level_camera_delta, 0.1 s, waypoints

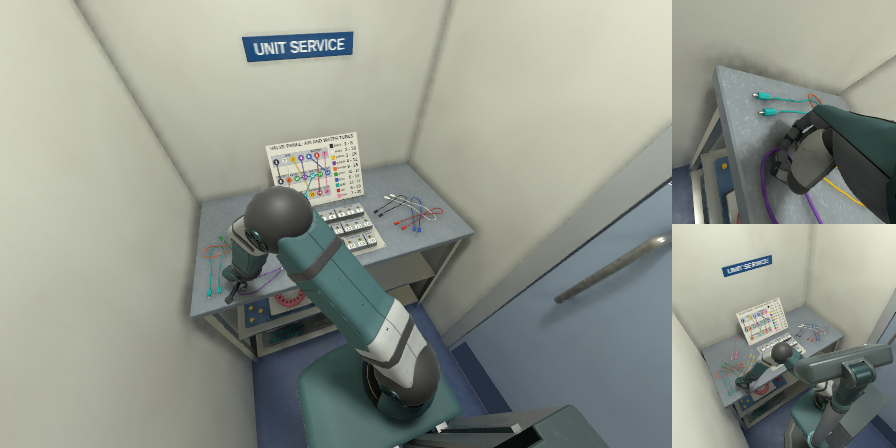R -346 742 385, 0 100 0, -83 0 56, 0, tips 18 38 107, 20 51 108, 6 45 63. Base. Head -19 47. Camera 740, 0 73 68, 100 0 0

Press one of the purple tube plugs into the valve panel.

R500500500500500500501t501507497i501494496m500499500 B499500500 E501500
